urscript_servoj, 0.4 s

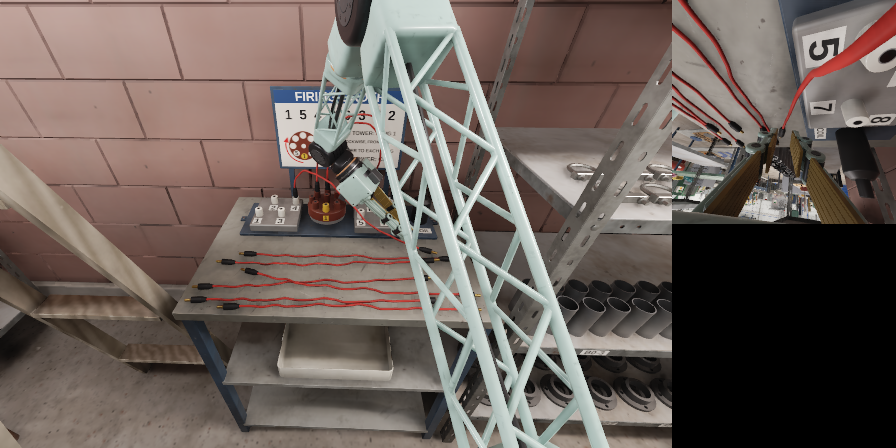R joints -3 44 97 -38 76 -31, 706 -160 66, -41 -62 -67, 83 -56 0, 27. Torso joints 28. Base. Head -12 37. Camera 65 192 612, 78 -17 -60, -21 -98 0
servoj([-0.0594, 0.7706, 1.6897, -0.6551, 1.3285, -0.5377])
rq_move(216)
set_torso([0.028])
set_base([0.000, 0.000, 0.0000])
set_head([-0.2110, 0.6428])

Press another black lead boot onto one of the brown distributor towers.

servoj([-0.0579, 0.7819, 1.6852, -0.6620, 1.3454, -0.5357])
set_head([-0.2124, 0.6427])
